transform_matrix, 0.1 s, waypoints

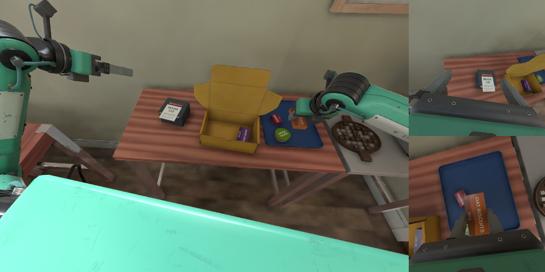R 585 -247 92, 42 3 -91, 8 -100 0, 43. L 496 366 265, 74 -29 -61, -28 -95 12, 110. Base. Camera 125 15 532, 57 12 -81, 20 -98 0
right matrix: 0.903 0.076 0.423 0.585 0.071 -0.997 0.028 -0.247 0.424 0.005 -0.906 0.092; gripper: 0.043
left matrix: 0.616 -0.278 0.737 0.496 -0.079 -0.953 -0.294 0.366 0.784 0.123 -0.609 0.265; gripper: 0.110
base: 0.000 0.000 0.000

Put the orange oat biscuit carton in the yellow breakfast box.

right matrix: 0.865 0.306 0.397 0.540 0.280 -0.952 0.124 -0.228 0.416 0.004 -0.909 0.101; gripper: 0.039
left matrix: 0.611 -0.293 0.735 0.496 -0.087 -0.948 -0.306 0.366 0.787 0.123 -0.605 0.265
